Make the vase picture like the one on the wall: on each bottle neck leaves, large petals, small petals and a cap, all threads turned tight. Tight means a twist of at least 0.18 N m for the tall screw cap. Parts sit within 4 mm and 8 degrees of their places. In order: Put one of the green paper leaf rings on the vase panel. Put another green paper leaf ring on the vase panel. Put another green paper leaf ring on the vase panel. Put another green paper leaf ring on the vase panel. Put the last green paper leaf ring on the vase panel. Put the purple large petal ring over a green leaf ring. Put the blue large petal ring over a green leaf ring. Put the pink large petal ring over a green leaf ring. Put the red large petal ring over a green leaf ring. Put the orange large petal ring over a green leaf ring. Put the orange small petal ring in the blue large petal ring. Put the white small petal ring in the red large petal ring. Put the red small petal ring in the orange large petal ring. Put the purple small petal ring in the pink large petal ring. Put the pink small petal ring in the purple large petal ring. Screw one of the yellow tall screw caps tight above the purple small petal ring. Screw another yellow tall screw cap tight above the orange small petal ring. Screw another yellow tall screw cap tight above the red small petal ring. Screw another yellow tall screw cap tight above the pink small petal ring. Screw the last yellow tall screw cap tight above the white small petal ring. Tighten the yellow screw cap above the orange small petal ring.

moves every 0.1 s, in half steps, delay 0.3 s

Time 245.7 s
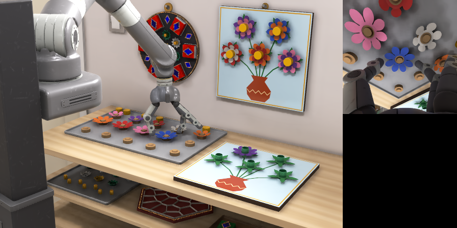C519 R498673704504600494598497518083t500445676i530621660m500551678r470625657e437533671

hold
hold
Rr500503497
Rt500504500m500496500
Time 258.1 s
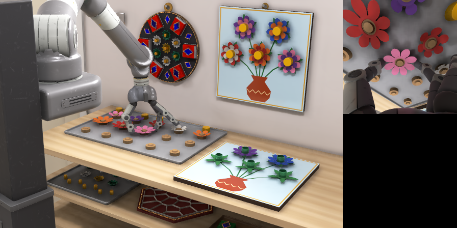C519 R475677719505600494595497531075t500450676i530625657m500548678r470625657e422538674

Ri500495505m500497500r500495505
R500496500i500493506r500494505
R500490500i500495504r500496503
R501478498
R503464497i500497502r500502498
R511454491i500496503
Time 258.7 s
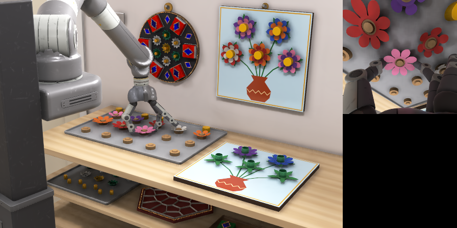C519 R475676719505600494595497531071t500452676i530621660m500546678r470620661e422537673

R524444479500498500500
R542448461500496500500
R560462446500494500500
R570478437500494500500
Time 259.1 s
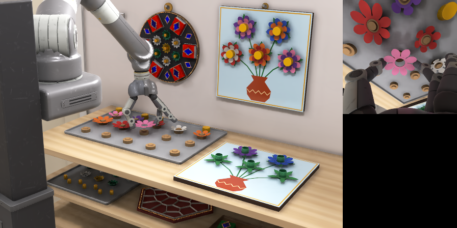C519 R476669718505600494595497531071t500452676i530616664m500546678r470614666e422532672

R573492434497496501500
R573498432497496501500e553486488
R575500434500494500500e555488487
R575500434500494500500e558488484
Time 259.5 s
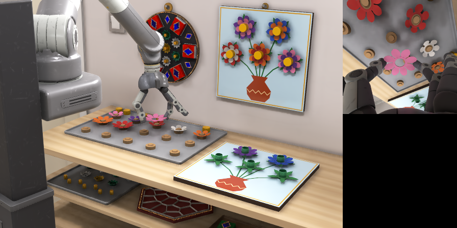C519 R489660707505600495594497535071t500452676i530614665m500546678r470614666e430521667

R575500432500494500500e559490480
R576500430500494500500
R575498432500494500500
R575498434499494497500
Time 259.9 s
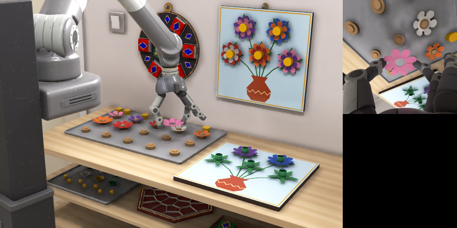C519 R505660692505600495592497539071t500452676i530614665m500546678r470614666e443518664

R573500434499496497500
R573500432500496500500
R575500432500494500500
R575500432500494500500
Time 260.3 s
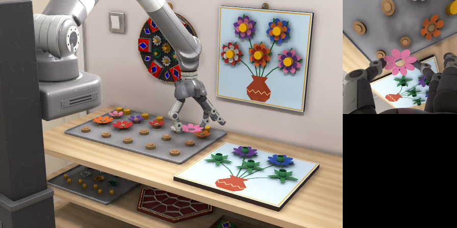C519 R522660677506600495590497544071t500452676i530614665m500546678r470614666e457517658

R575500434500494500500
R573500434500494500500e555510468
R575498432501494498500e551512467
R575498432501494498500
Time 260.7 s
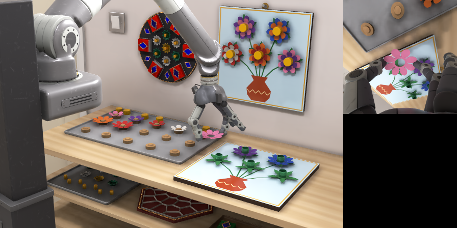C519 R539660661506600495588497547071t500452676i530614665m500546678r470614666e471517651

R573500432500494500500
R573500434500496500500
R575500434501496498500
R575500434501494498500
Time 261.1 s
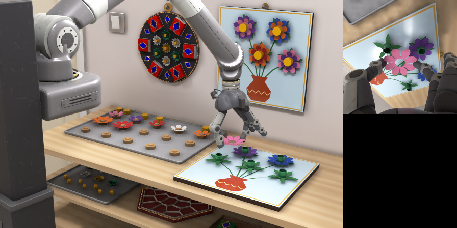C519 R556660646506600496585497552071t500452676i530614665m500546678r470614666e483519643

R573502432500494500500t500502500m500496500
R570506437501494498500
R563512443501494498500
R549518455501494498500
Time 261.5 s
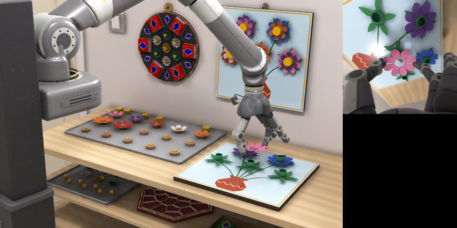C519 R572660631506600496583497555070t500452676i530614665m500545678r470614666e495524632

R534524469501494498500e525536483
R521524482e515530492
R509520492498496499500e510520495
R503512499
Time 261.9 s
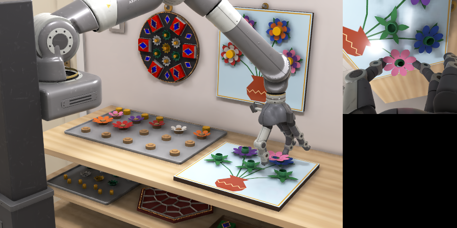C519 R586663619506600496580497559069t500452676i530614665m500545678r470614666e505532622

hold
R500500500
hold
hold
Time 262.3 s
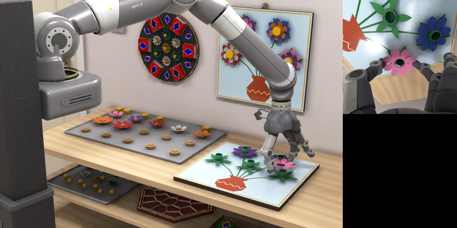C519 R589667616506600496579498562069t500452676i530614665m500545678r470614666e507537621

R503504497503500499500
R506510494503500497500
R505512491
R504510495503500499500
R503510499
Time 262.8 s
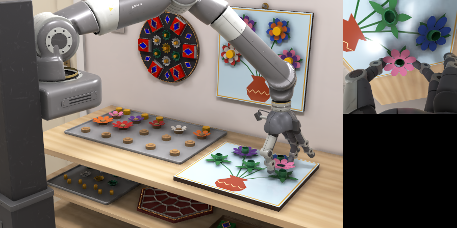C519 R589667616507600497579497562069t500452676i530614665m500545678r470614666e507537621

R503510499501500498500
R501510498
R498512499
R500512500
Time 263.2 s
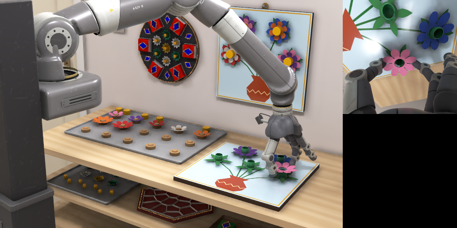C519 R590670615508600498579495562069t500452676i530614665m500545678r470614666e509538619

R500510500
R500506500
hold
hold
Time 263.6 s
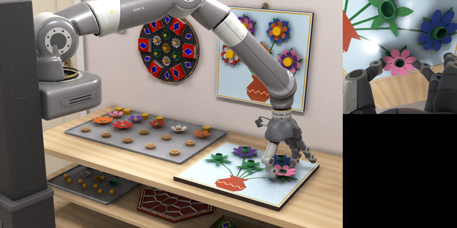C519 R591673615509600498579494562069t500452676i530614665m500545678r470614666e509540619

Rm500498500r500504497
Rt500501500m500499500r500502499
Rt500499500m500501500r500501500
Rt500497500m500502500r500499501
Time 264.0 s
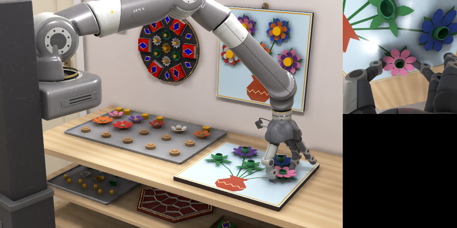C519 R591673615509600498579494562069t500452676i530614665m500545678r470614666e509540619

Rt500496500m500503500
Rt500495500m500505500
Rt500494500i500505496m500507500r500505496
Ri500508494r500508493
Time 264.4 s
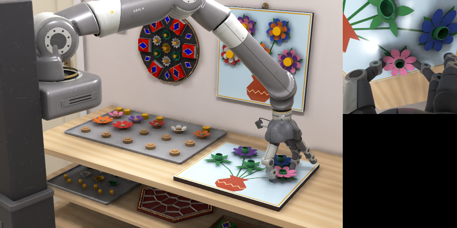C519 R591673615509600498579494562072t500451676i530614665m500546678r470615666e509540619

Ri500508493r500508493
Ri500505495r500506494
R500498500i500503497r500504496
R500492500r500503498
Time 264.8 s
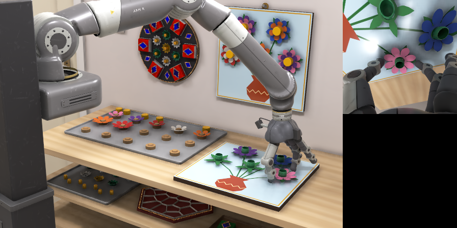C519 R591673615509600498579494562083t500446676i530619662m500552678r470617663e509540619

R500482500
R498468499i500501500
R495458503
R479452518500496500500
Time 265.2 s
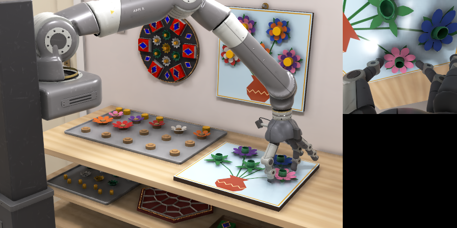C519 R591673615509600498579494562086t500444676i530624657m500553678r470624657e509540619

R458456537499492502500
R440470554499488502500
R426486564499484502500
R421496566499484504500e456466542
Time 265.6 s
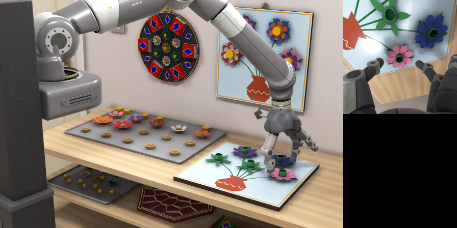C519 R589664616509600499578494563086t500444676i530625657m500553678r470625657e506532620

R421500566499484504500
R422502569497482501500
R423500567499484502500
R421500566499484504500
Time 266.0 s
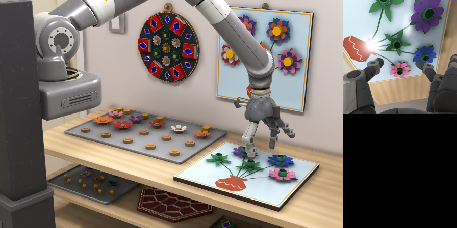C519 R573660630508600499571495571086t500444676i530625657m500553678r470625657e497521627

R423500567499484504500
R422500569499482502500
R420500568499482502500
R421500566499484502500e453488535
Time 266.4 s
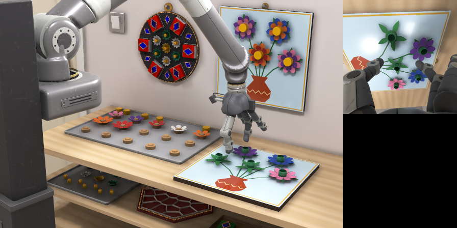C519 R556660645507600499561496579086t500444676i530625657m500553678r470625657e488515635

R423500567499484502500e451490534
R423500567499484502500e452490530
R421500566499482502500e454494529
R423500567501482503500e453494528
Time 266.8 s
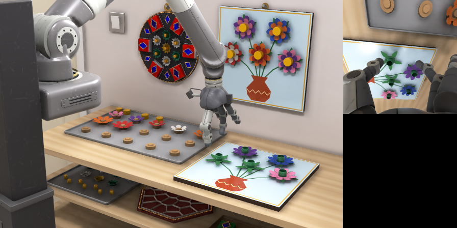C519 R538660660506600500550497587086t500444676i530625657m500553678r470625657e477512642

R423500567501484503500e453498528
R421500566499484502500
R421500566499484502500
R422498569499484502500
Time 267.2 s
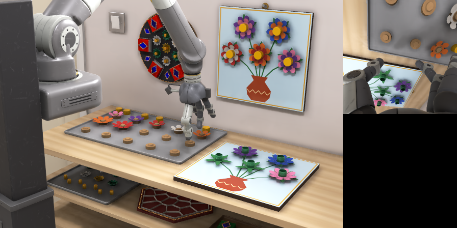C519 R520660675505600501537498593086t500444676i530625657m500553678r470625657e467510649

R422500569499482502500
R423500567501482503500
R421500566501482503500
R423500567501484503500
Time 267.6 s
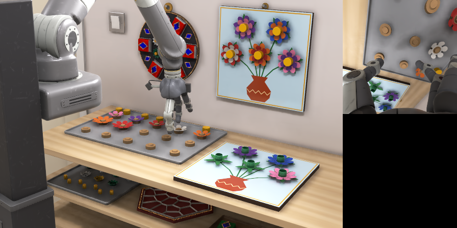C519 R503660690504600501525499597086t500444676i530625657m500553678r470625657e455510655

R423500567502484501500
R421500566500482500500e449516521
R421500566499484502500e449518521
R423502567501484503500e456522519
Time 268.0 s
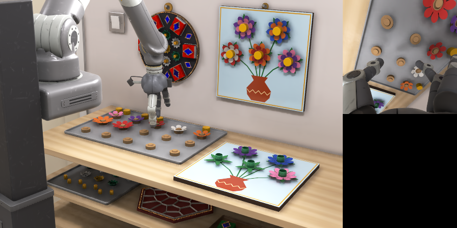C519 R485660706502600501512498599086t500444676i530625657m500553678r470625657e445512660

R425506566502482501500
R432512557502482501500
R442520548501484503500
R461528533501484503500
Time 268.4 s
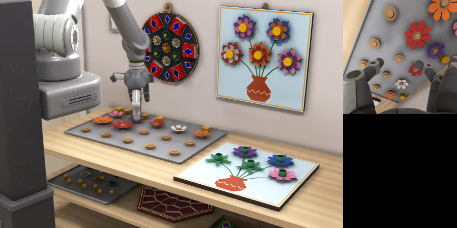C519 R467660721501600501499499600086t500444676i530625657m500553678r470625657e434516664

R478532520502484501500
R491526509502486501500
R496518505502490501500
R500510500
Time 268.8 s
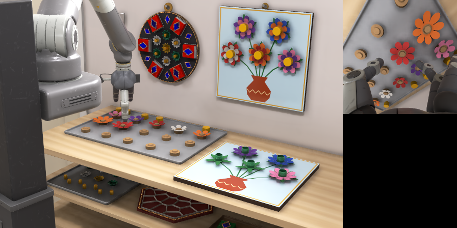C519 R455665732500600502486498599086t500444676i530625657m500553678r470625657e429523668

hold
hold
hold
hold
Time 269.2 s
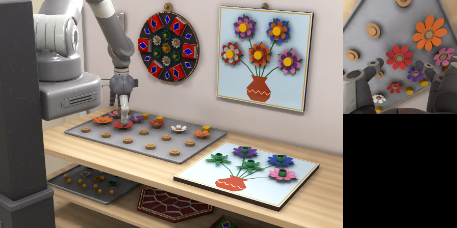C519 R453669733500600502478498598086t500444676i530625657m500553678r470625657e430527670

R501510498t500502500i500499501m500497500
R501518498t500503500i500496503m500496500r500497502
R500524500t500502500i500499500m500497500r500499500
R500526500t500501500i500501499m500501500r500501499
